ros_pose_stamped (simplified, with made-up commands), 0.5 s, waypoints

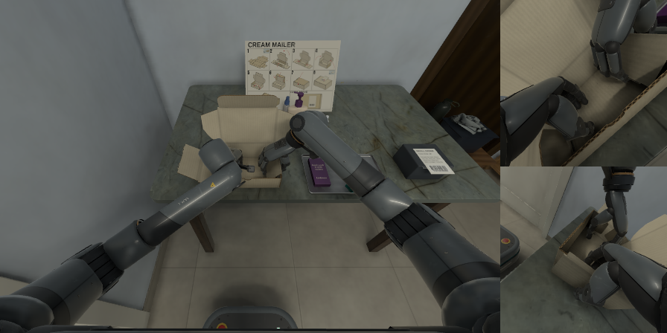R 584 -85 767, -1 -3 -100, -2 100 -3, 29, tips 16 23 123, 26 71 123, 6 67 122, -15 73 121. L 576 53 769, 0 0 -100, -99 15 0, 38, tips 17 -22 123, 26 -75 124, 6 -77 124, -15 -78 121. Base. Head 0 50. Camera 126 0 1334, 64 0 -76, 0 -100 0
right_pose: {position: {x: 0.5836, y: -0.0845, z: 0.7667}, orientation: {x: 0.008, y: -1.000, z: 0.016, w: 0.005}}
right_gripper: {position: 0.0291}
right_thumb: {thumb_x: 0.0156, thumb_y: 0.0233, thumb_z: 0.1228}
right_index: {index_x: 0.0258, index_y: 0.0713, index_z: 0.1228}
right_middle: {middle_x: 0.0056, middle_y: 0.0665, middle_z: 0.1220}
right_ring: {ring_x: -0.0149, ring_y: 0.0734, ring_z: 0.1211}
left_pose: {position: {x: 0.5757, y: 0.0532, z: 0.7686}, orientation: {x: 0.652, y: -0.758, z: 0.000, w: 0.001}}
left_gripper: {position: 0.0375}
left_thumb: {thumb_x: 0.0173, thumb_y: -0.0217, thumb_z: 0.1229}
left_index: {index_x: 0.0261, index_y: -0.0749, index_z: 0.1241}
left_middle: {middle_x: 0.0056, middle_y: -0.0765, middle_z: 0.1240}
left_ring: {ring_x: -0.0153, ring_y: -0.0776, ring_z: 0.1207}
base: {forward: 0.0000, left: 0.0000, turn_left: 0.000}
head: {pan: 0.002, tilt: 0.871}

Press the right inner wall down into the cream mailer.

right_pose: {position: {x: 0.5838, y: -0.0786, z: 0.7664}, orientation: {x: 0.006, y: -1.000, z: 0.010, w: 0.004}}
right_gripper: {position: 0.0376}
right_thumb: {thumb_x: 0.0157, thumb_y: 0.0199, thumb_z: 0.1225}
right_index: {index_x: 0.0259, index_y: 0.0764, index_z: 0.1240}
right_middle: {middle_x: 0.0056, middle_y: 0.0717, middle_z: 0.1225}
right_ring: {ring_x: -0.0151, ring_y: 0.0779, ring_z: 0.1207}
left_pose: {position: {x: 0.5746, y: 0.0548, z: 0.7624}, orientation: {x: 0.653, y: -0.758, z: -0.005, w: 0.002}}
left_gripper: {position: 0.0434}
left_thumb: {thumb_x: 0.0173, thumb_y: -0.0168, thumb_z: 0.1240}
left_index: {index_x: 0.0260, index_y: -0.0764, index_z: 0.1244}
left_middle: {middle_x: 0.0056, middle_y: -0.0770, middle_z: 0.1242}
left_ring: {ring_x: -0.0153, ring_y: -0.0771, ring_z: 0.1215}
head: {pan: 0.002, tilt: 0.869}
